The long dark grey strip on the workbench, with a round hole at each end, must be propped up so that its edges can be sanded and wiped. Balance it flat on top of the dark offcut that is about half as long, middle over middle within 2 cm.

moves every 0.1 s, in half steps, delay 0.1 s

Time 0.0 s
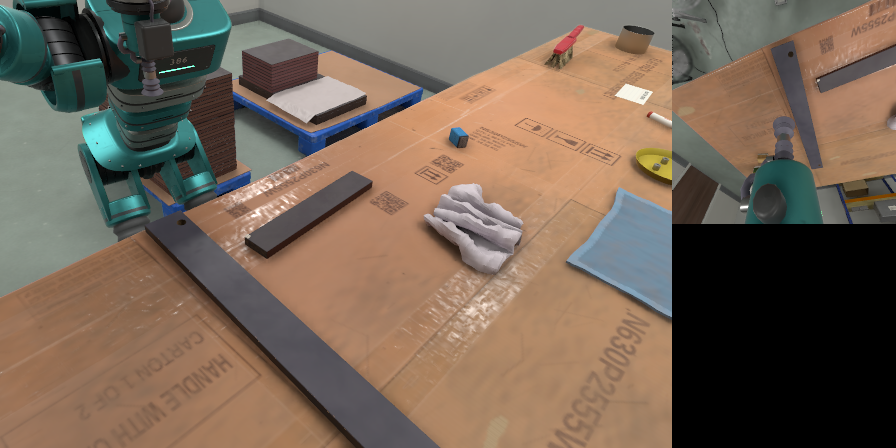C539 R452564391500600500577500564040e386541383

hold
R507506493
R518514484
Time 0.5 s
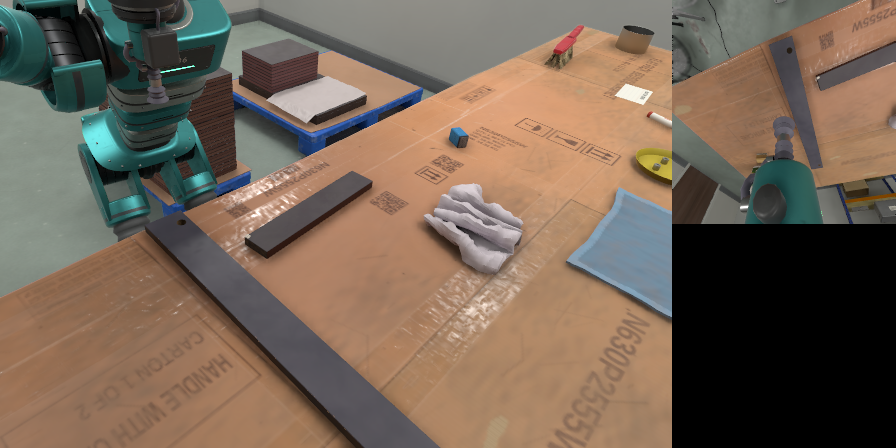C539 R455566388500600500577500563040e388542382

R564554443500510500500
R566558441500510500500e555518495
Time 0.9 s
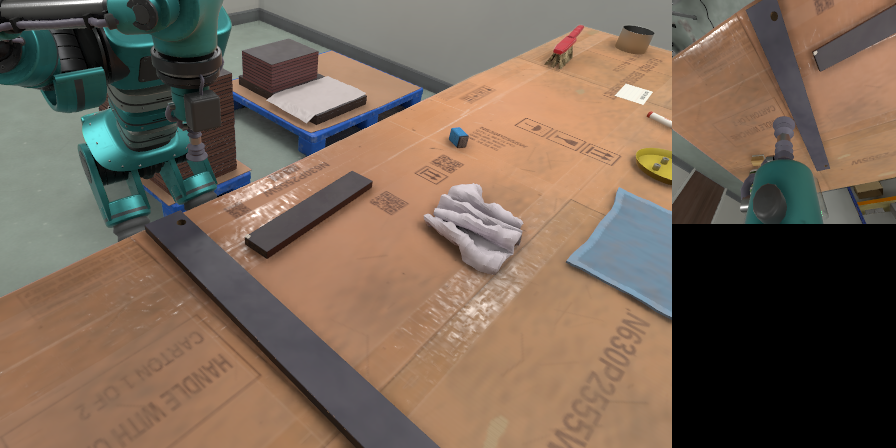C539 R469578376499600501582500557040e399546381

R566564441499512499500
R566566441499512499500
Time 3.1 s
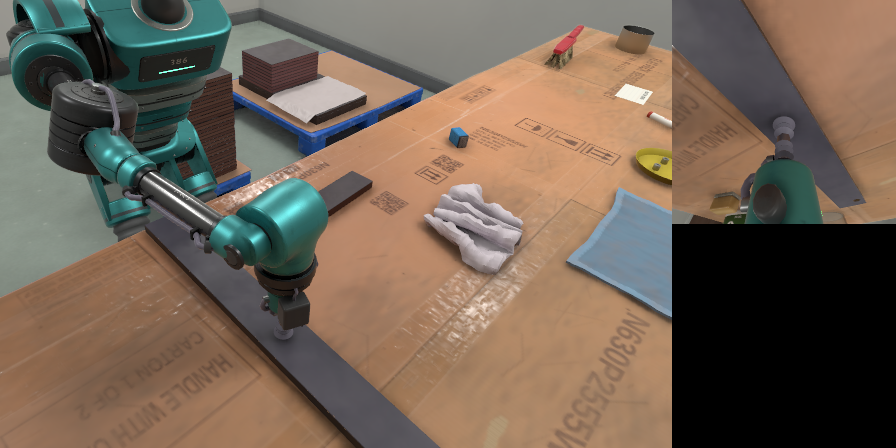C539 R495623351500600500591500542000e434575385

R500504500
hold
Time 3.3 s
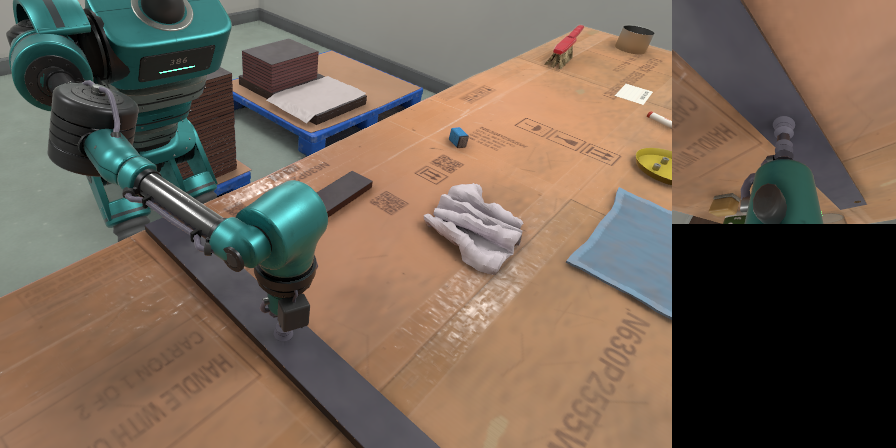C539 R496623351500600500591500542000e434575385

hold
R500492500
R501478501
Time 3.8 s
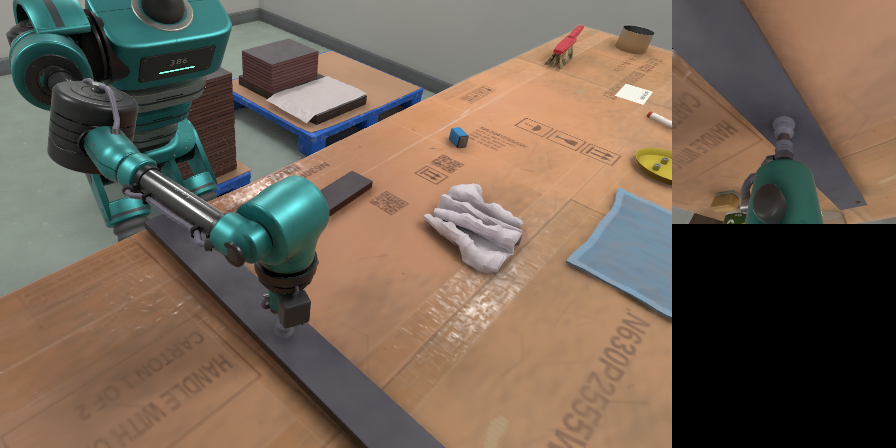C539 R496621351500600500591500542000e435574386

R502444527500508500500
R503452540500516500500
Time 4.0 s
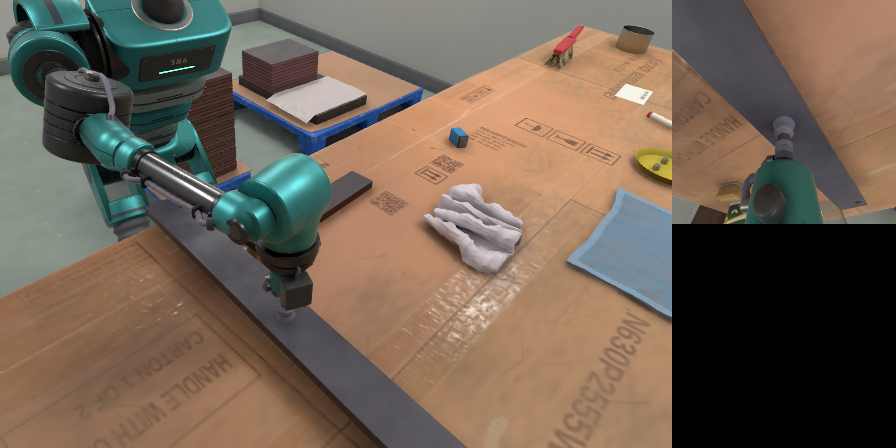C539 R496614353500600500592500540000e434571385

R504468548500528500500
R505480555500538500500e483470497
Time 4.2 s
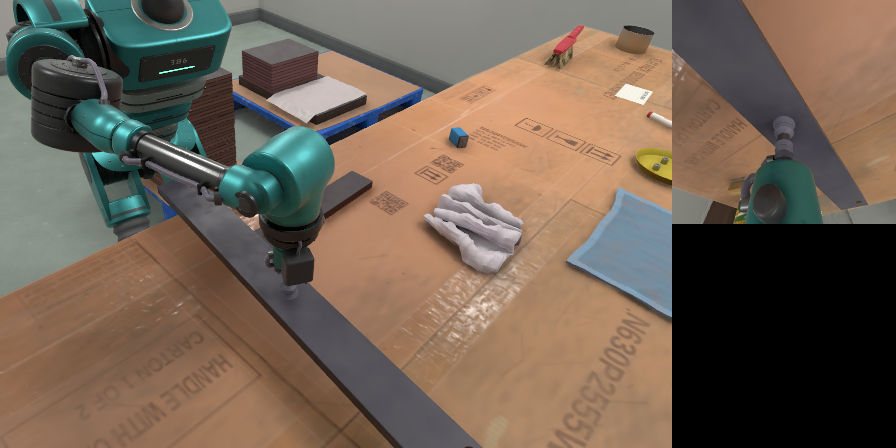C539 R496610358500600500594500533000e432567385

R505488558500546500500
R505494561503550500500
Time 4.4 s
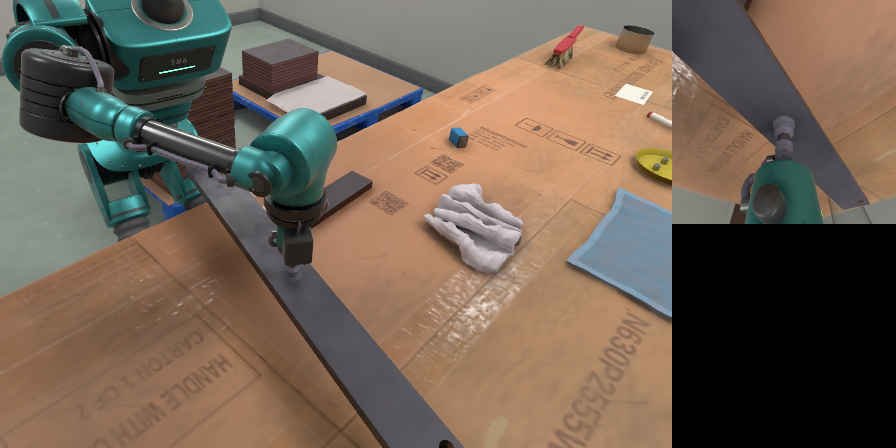C539 R497608365500600499599500517000e430564384

R505498561503548500500
R505498555500544500500
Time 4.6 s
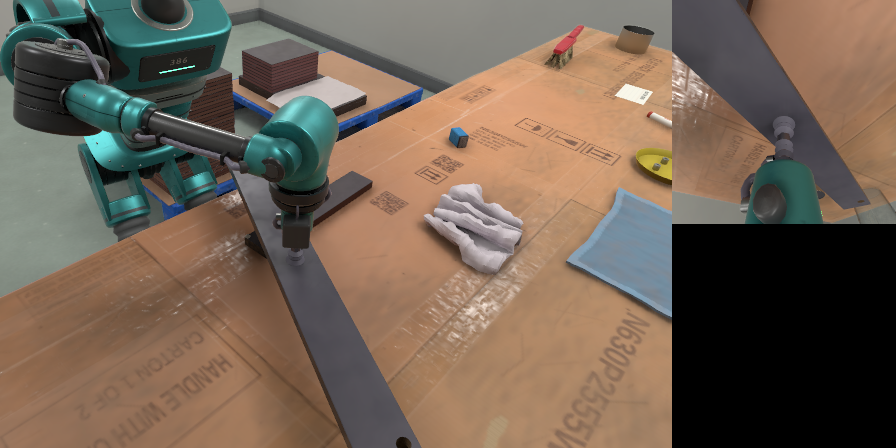C539 R498608371500600500600500498000e429562384

R503498545500534500500
R502498533500524500500
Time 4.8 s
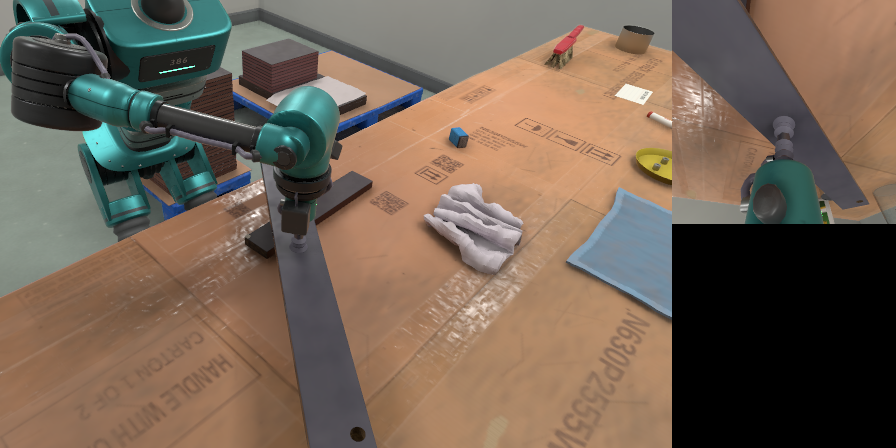C539 R498608377500600500598500482000e429561384

R503496520500512500500
R502496513
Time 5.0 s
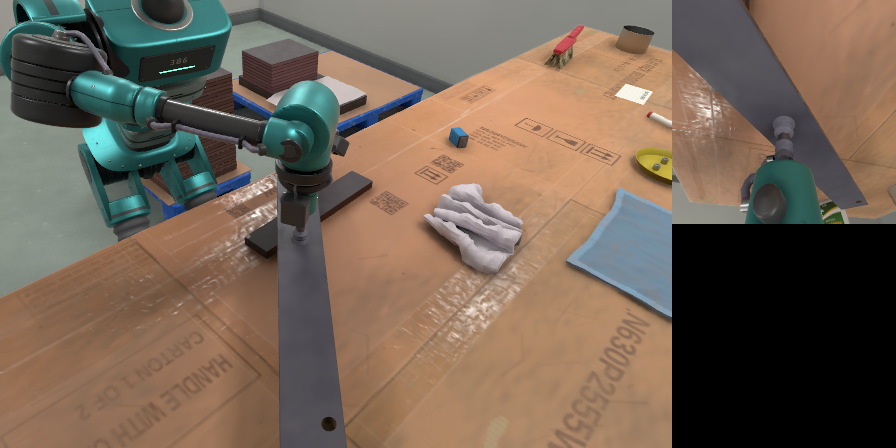C539 R499608380500600500597500474000e429560385

R500498506501500499500
hold
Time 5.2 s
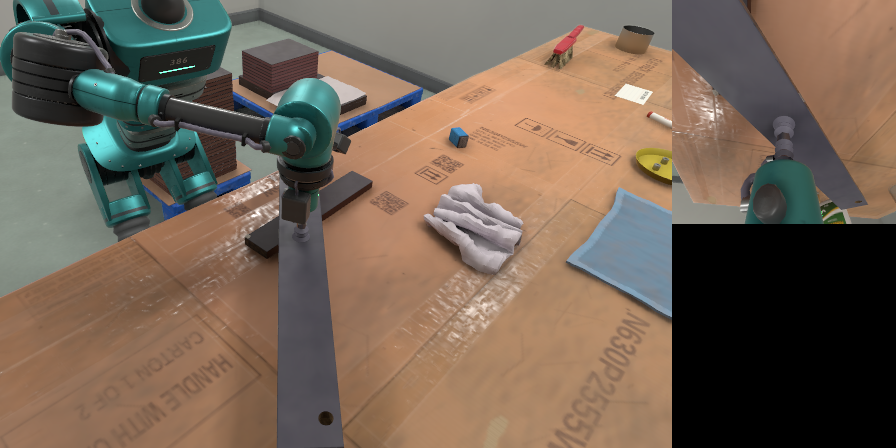C539 R499608381500600500597500474000e429559385

hold
hold
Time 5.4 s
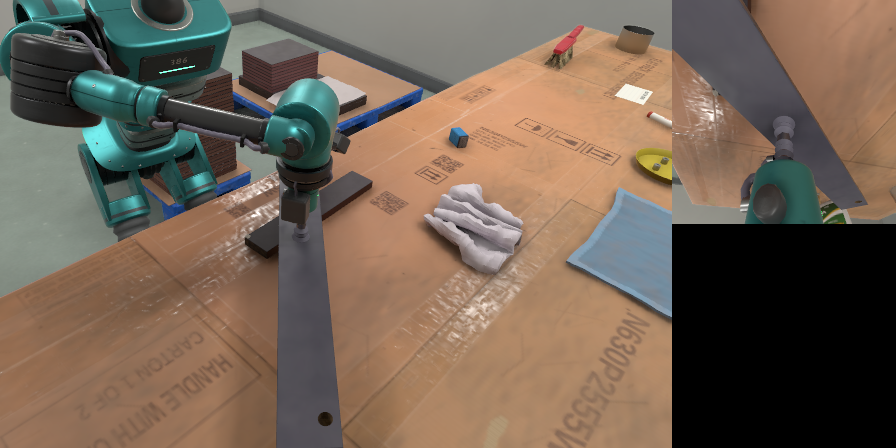C539 R499608381500600500597500474000e429560385

R502498513500504500500
R503498528500508500500
R503496540500516500500
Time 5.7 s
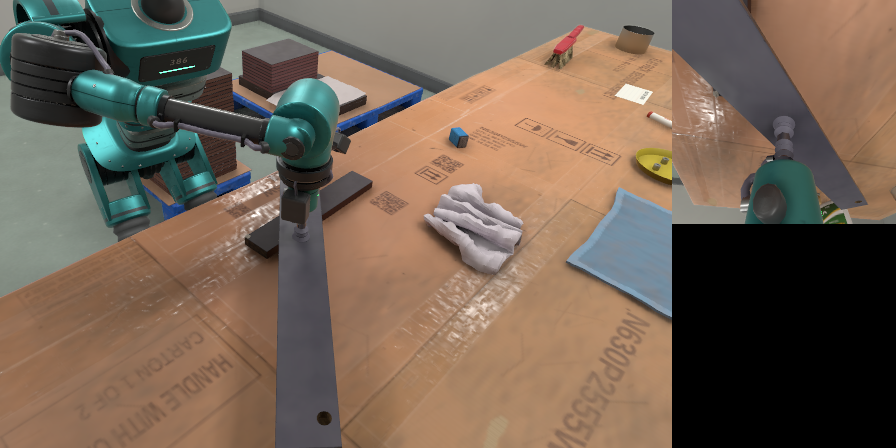C539 R499608382500600500596500473000e429560385

R502496547500526500500
R504498551501538501500
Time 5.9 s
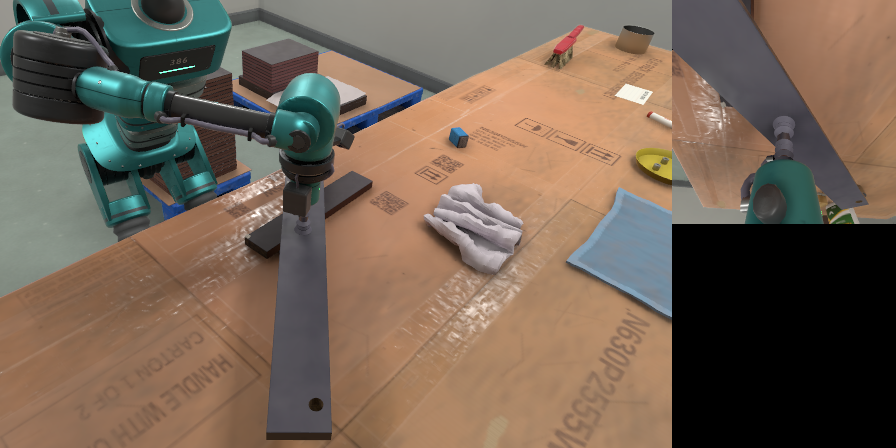C539 R499608387500600500594500467000e429559385

R506498551501546501500
R505498549500548500500e512480514
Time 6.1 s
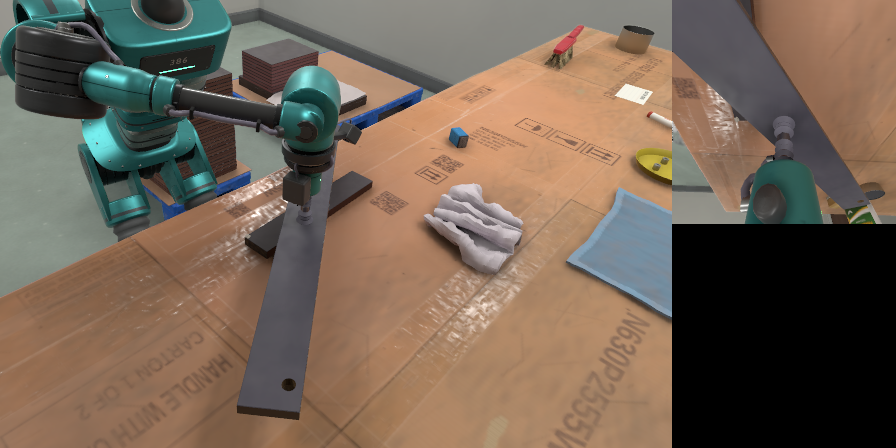C539 R500608392500600500589500454000e430558386

R505498549500548500500
R505498549500546500500
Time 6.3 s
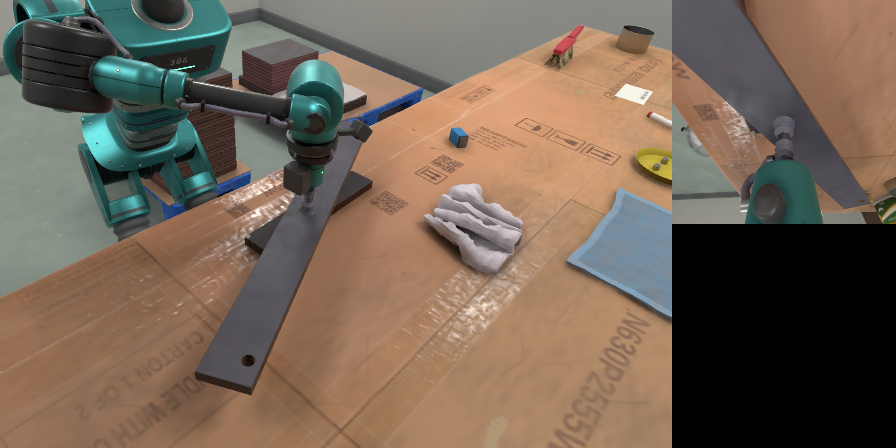C539 R501608398500600500579500438000e432556388

R504498548500542500500
R502500549500532500500
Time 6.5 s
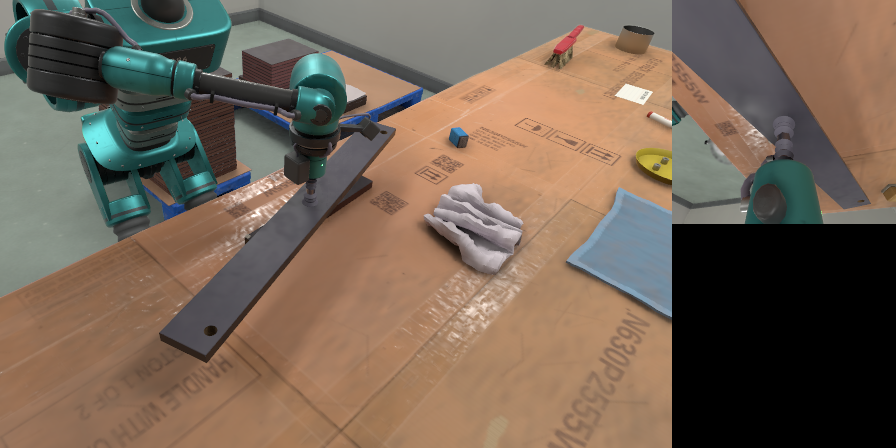C539 R501608403500600500566500425000e433554389

R504506548500520500500
R505516544500510500500
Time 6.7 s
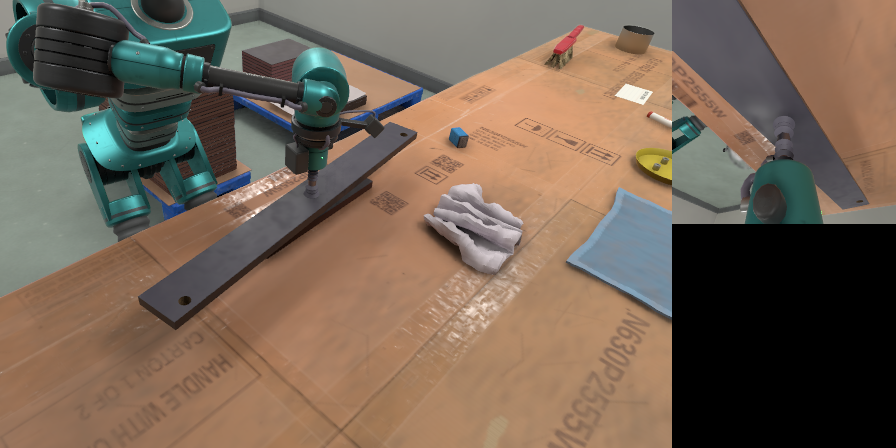C539 R502609409500600500556500417000e435553391

R503524540
R502532530
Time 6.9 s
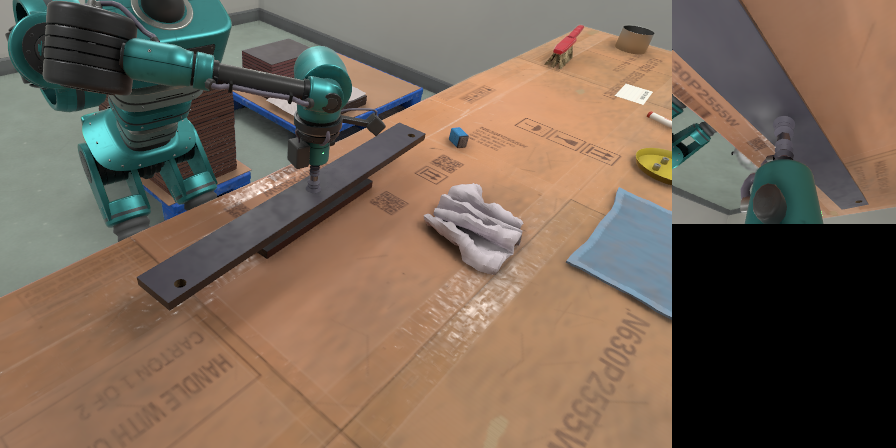C539 R502610414500600500552500414000e437553392

R502534518
R502526510
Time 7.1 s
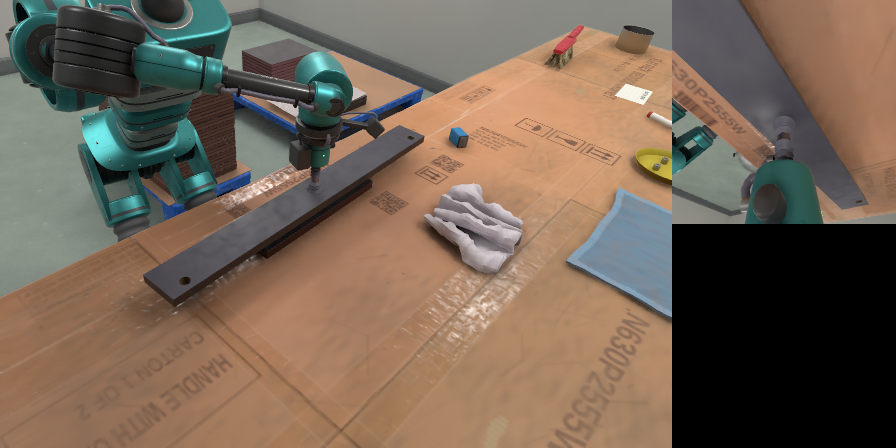C539 R503614417500600500552500414000e438555393

R500516503
R500510500
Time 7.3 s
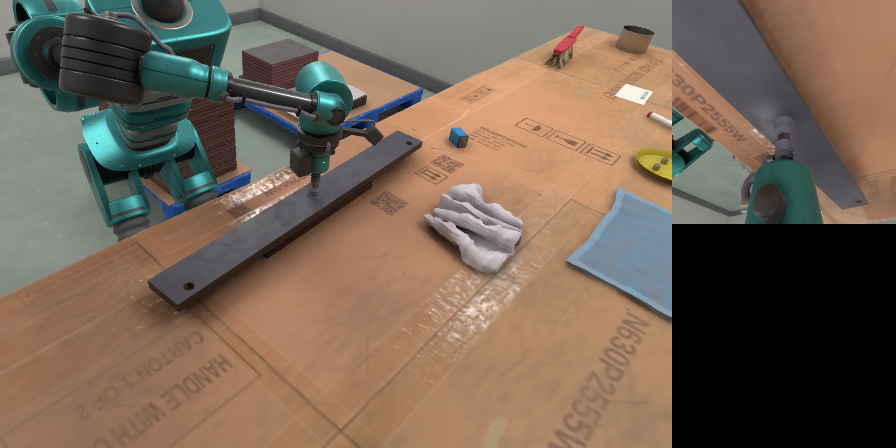C539 R503618419500600500552500414000e439557393

R500506500
hold
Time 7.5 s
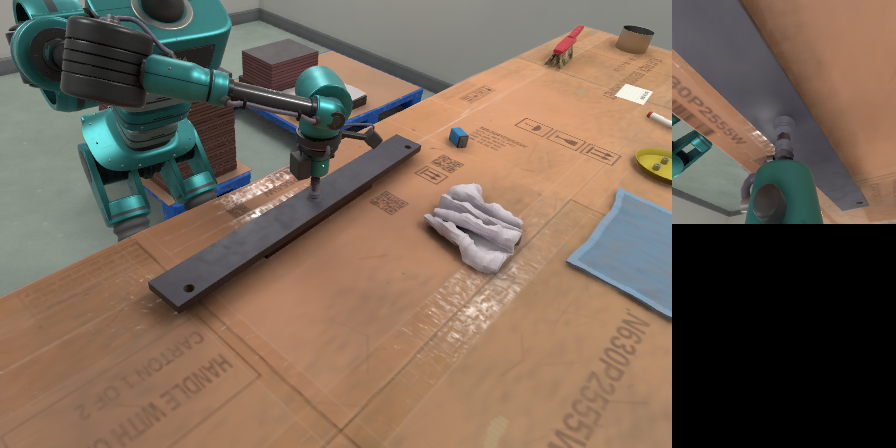C539 R503619419500600500552500415000e440557393

hold
R500504500500500500530
hold
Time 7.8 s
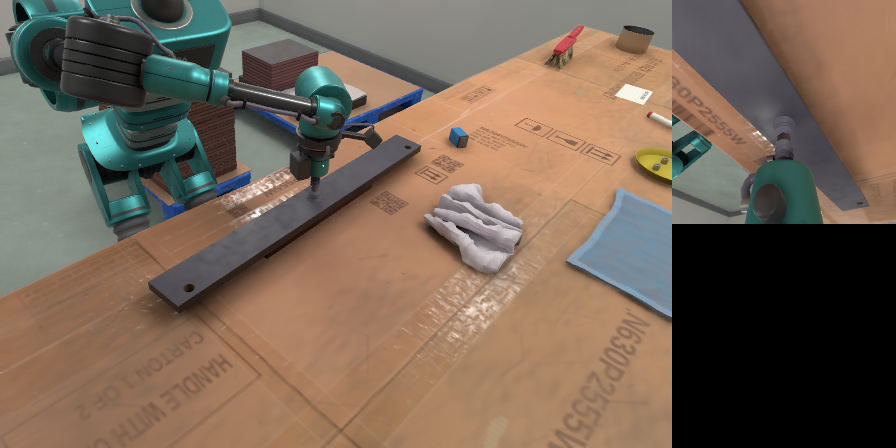C539 R503619419500600500552500415000e440557393

hold
hold
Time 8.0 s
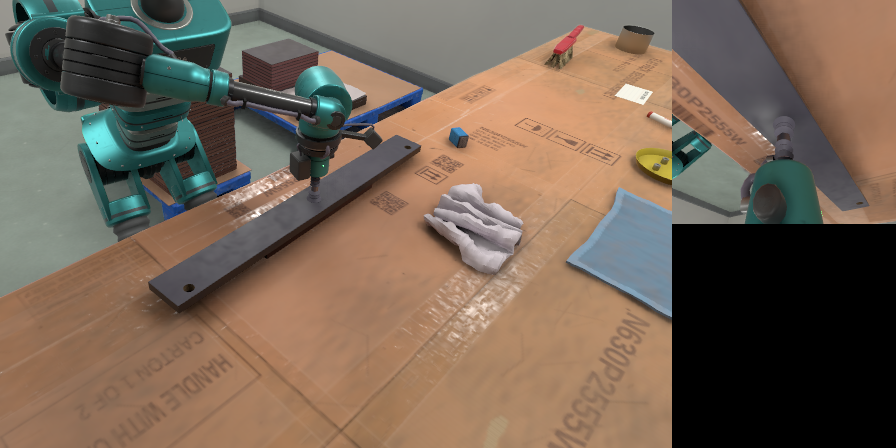C539 R503619419500600500552500415000e440557393

hold
hold
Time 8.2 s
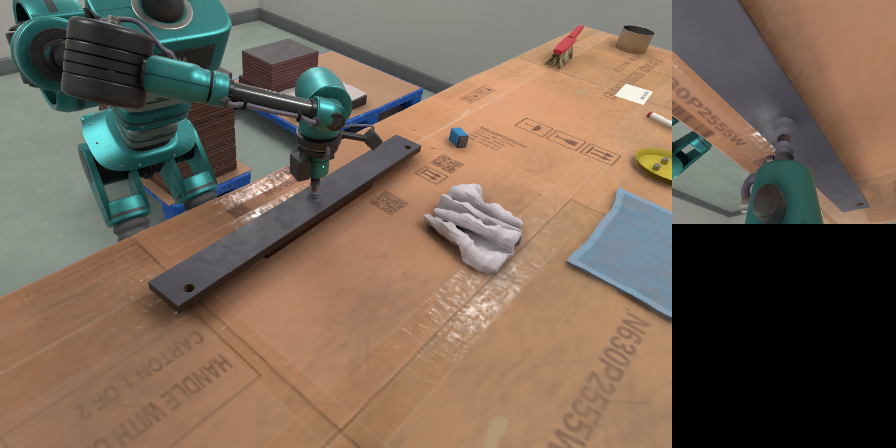C539 R503619419500600500552500415040e440557393

R500494500
R499482499
R494464500
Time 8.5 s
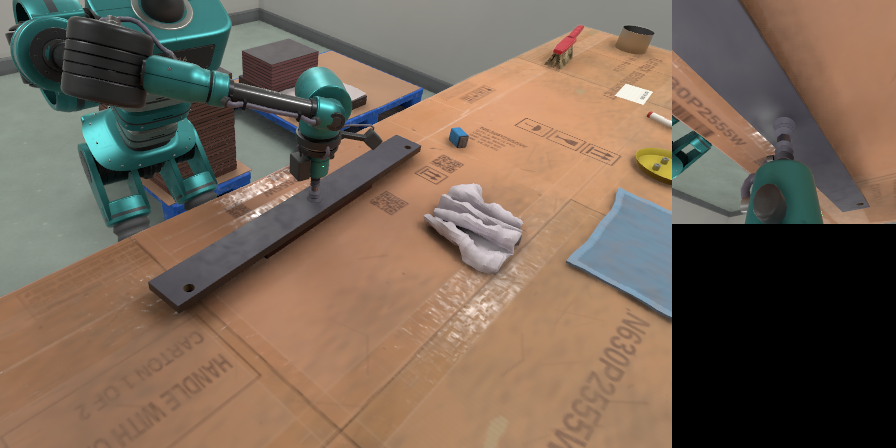C539 R503619419500600500552500415040e440557393

R487442504
R473430507e469454498
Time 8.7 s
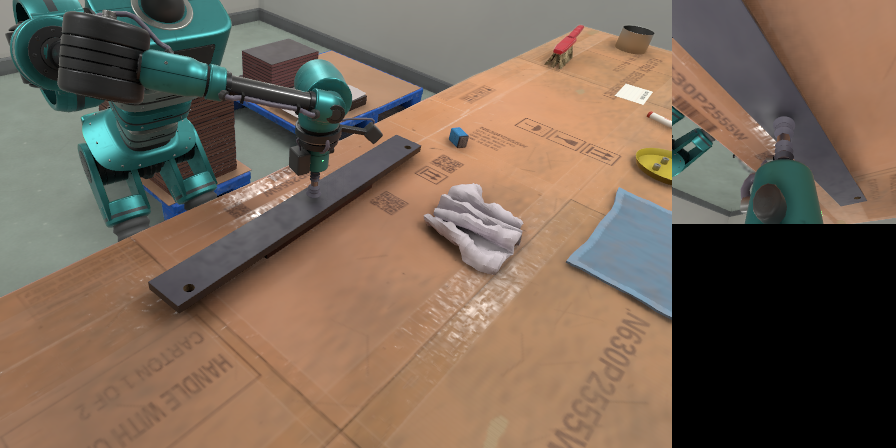C539 R502615419500600500552500415040e439555393

R455424512e457448495
R444434515e452456489
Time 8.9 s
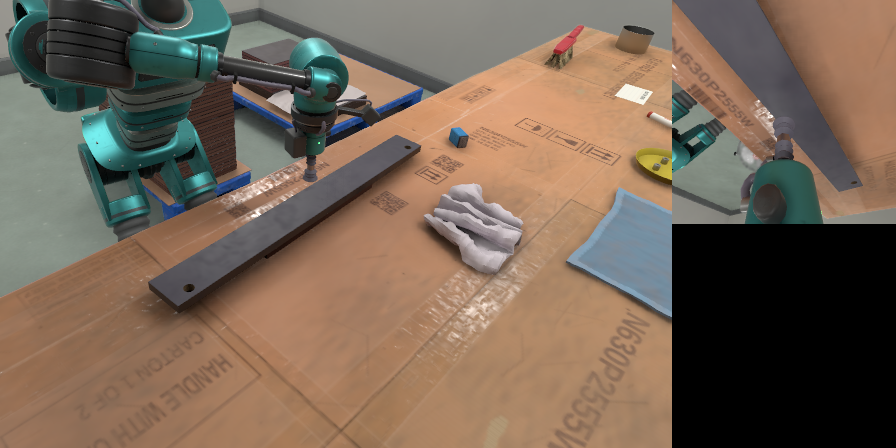C539 R500607420500600500552500415040e436550393

R445452514e455466489
R456468511
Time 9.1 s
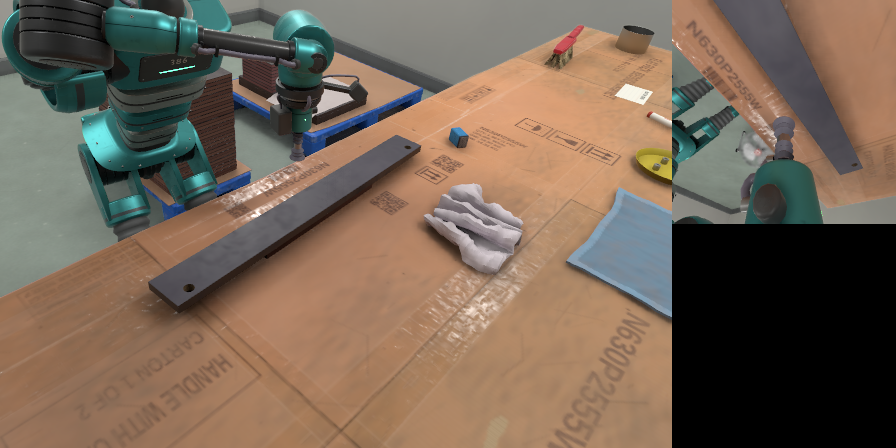C539 R493600421500600500552499415040e430545392

R470482507
R483490503
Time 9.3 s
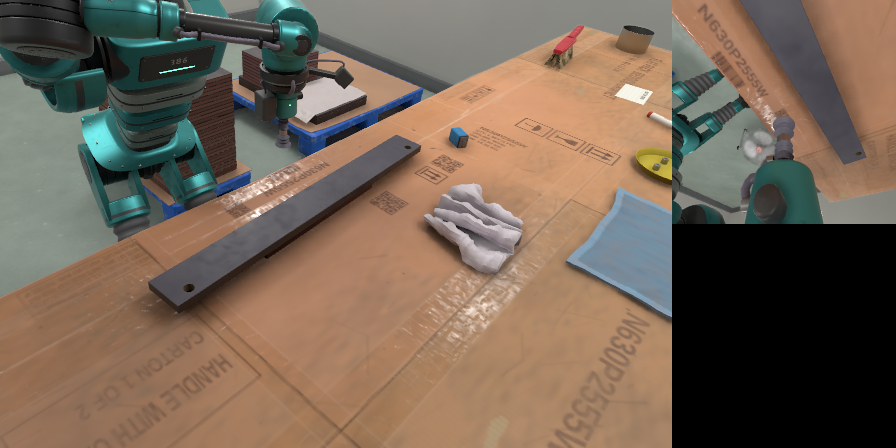C539 R488596423500600500552500415040e426542391

R493496502
hold
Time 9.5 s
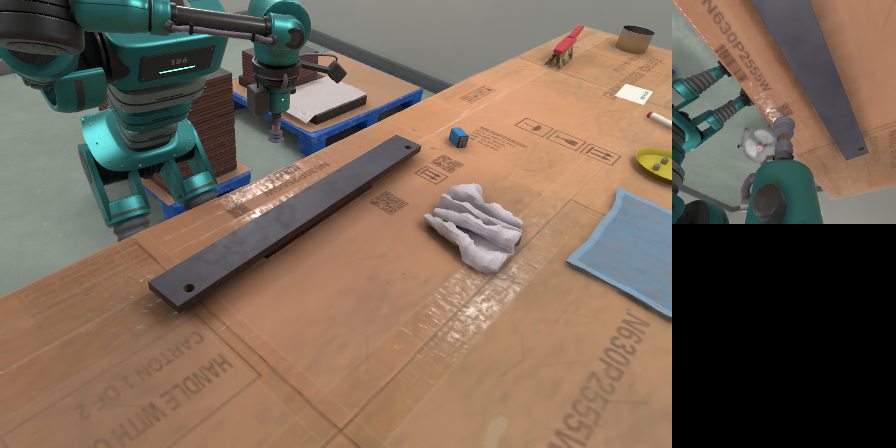C539 R486595423500600500552500415040e424541391

hold
hold
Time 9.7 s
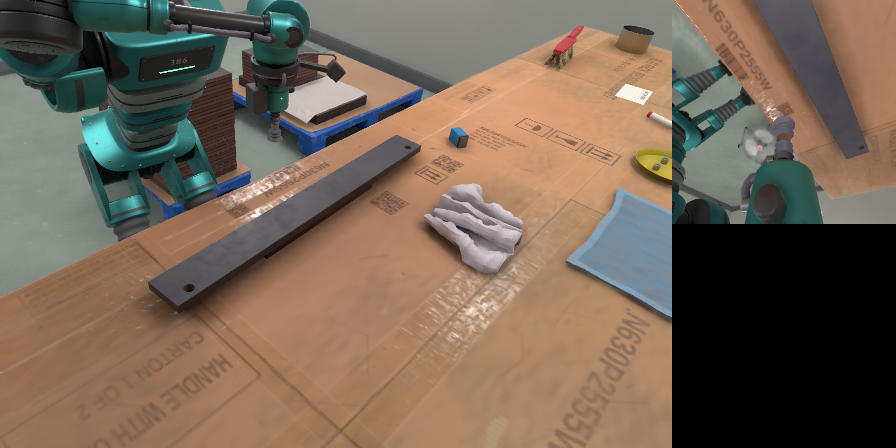C539 R486594423500600500552500415040e424541391

hold
hold
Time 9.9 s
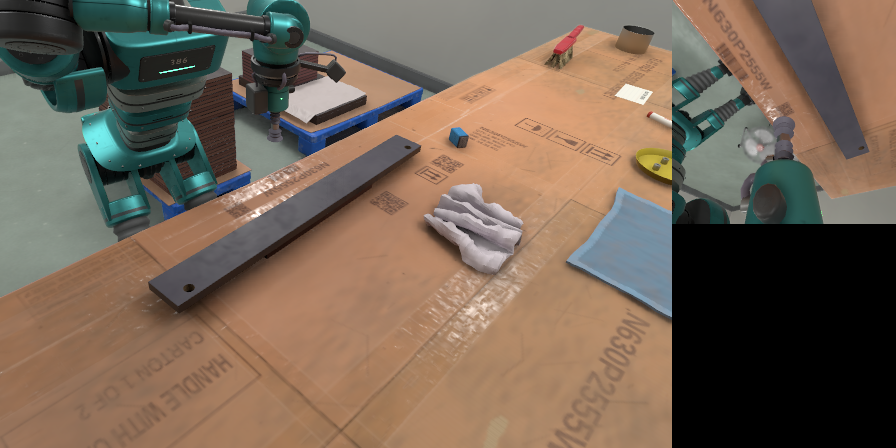C539 R486594423500600500552500415040e424541391

hold
hold
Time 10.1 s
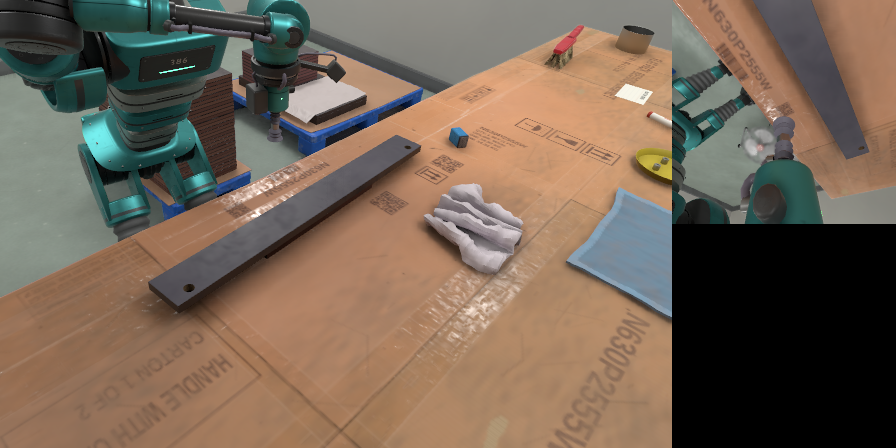C539 R486594423500600500552500415040e424541391

hold
hold
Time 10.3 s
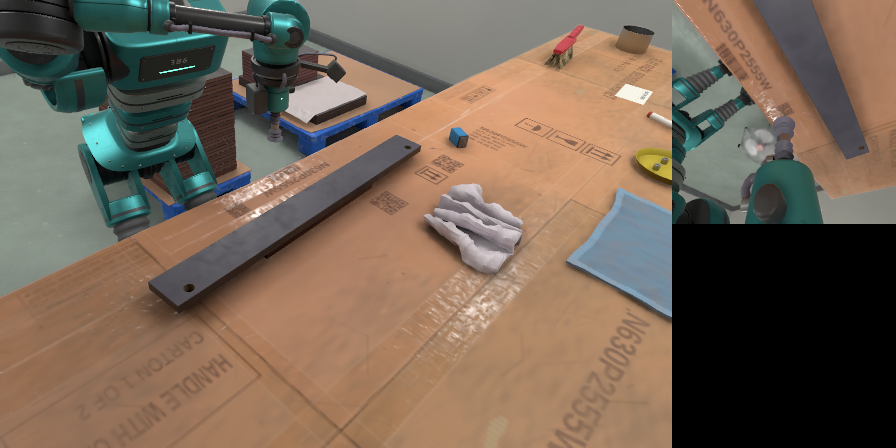C539 R486594423500600500552500415040e424541391

done
